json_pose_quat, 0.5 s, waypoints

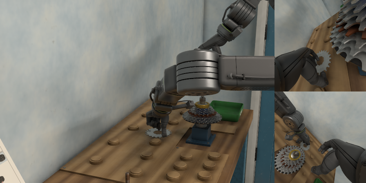R 412 -54 219, 0 0 -100, 99 11 0, 50, tips 13 8 105, 20 70 105, 5 71 105, -8 34 56, -18 33 50. L 539 38 9, 2 -4 -100, -57 82 -4, 24, tips 13 -14 91, 14 -65 92, 5 -37 63, -8 -33 56, -18 -33 50. Base. Camera 155 1147 498, 37 -88 -28, -92 -39 -1
{"right": {"position": [0.412, -0.054, 0.219], "rotation": [0.000, 0.666, 0.746, -0.001], "gripper": 0.050, "thumb": [0.013, 0.008, 0.105], "index": [0.020, 0.070, 0.105], "middle": [0.005, 0.071, 0.105], "ring": [-0.008, 0.034, 0.056], "little": [-0.018, 0.033, 0.050]}, "left": {"position": [0.539, 0.038, 0.009], "rotation": [0.004, -0.301, 0.953, -0.021], "gripper": 0.024, "thumb": [0.013, -0.014, 0.091], "index": [0.014, -0.065, 0.092], "middle": [0.005, -0.037, 0.063], "ring": [-0.008, -0.033, 0.056], "little": [-0.018, -0.033, 0.050]}, "base": [0.000, 0.000, 0.000]}

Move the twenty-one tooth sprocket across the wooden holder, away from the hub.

{"right": {"thumb": [0.013, 0.007, 0.105], "little": [-0.018, 0.033, 0.051]}, "left": {"position": [0.539, 0.039, -0.003], "rotation": [0.006, -0.301, 0.953, -0.022], "thumb": [0.014, -0.014, 0.091], "little": [-0.018, -0.033, 0.051]}}
